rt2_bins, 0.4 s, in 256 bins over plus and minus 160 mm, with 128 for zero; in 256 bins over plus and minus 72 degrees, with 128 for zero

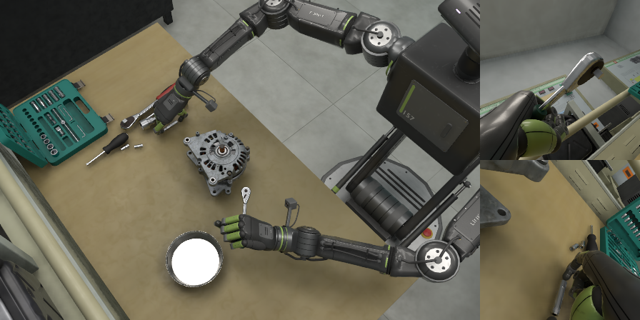R 528 -556 754, 2 -15 -99, 100 -3 2, 36, tips 15 11 113, 15 82 114, 7 44 74, -10 40 66, -21 39 60. L 665 -146 913, 74 -58 -34, -21 28 -94, 0, tips 26 -67 106, 21 -44 62, 5 -40 64, -10 -36 59, -18 -33 50. Camera 855 181 1968, -30 -37 -88, -76 65 -1

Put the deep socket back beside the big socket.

0 128 128 127 128 128 128 183 128 132 130 129 123 129 128 128 126 128 128 126 128 129 126 128 128 128 128 128 128 255 128 128 128 128 128 128 128 128 128 128 128 128 128 128 128
